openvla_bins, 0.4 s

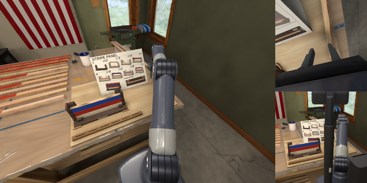R 135 -131 862, 0 71 70, 93 -25 26, 44. Base. Camera 628, 0 -71 -70

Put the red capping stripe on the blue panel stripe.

149 130 154 127 137 138 101 128 128 128
